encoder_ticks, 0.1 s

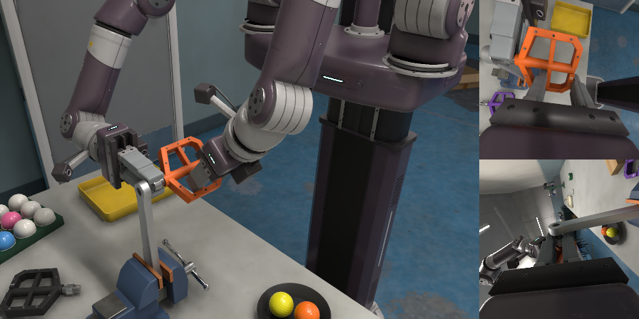R joints 2 76 12 63 -95 -87 -61, 535 17 254, -1 100 -9, -1 -9 -100, 17. L joints 0 39 23 98 68 44 29, 447 44 241, 0 -65 -76, -100 0 0, 45. Torso joints 846. Base. Camera 816 496 614, -60 -62 -51, -72 69 1
2070,2917,2186,2765,972,1062,1352,17,2047,2496,2310,3158,2825,2549,2381,45,846,0,0,2048

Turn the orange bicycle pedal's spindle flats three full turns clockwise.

2067,3045,2164,2657,1057,925,1357,0,2047,2496,2311,3159,2830,2548,2382,36,847,0,0,2048
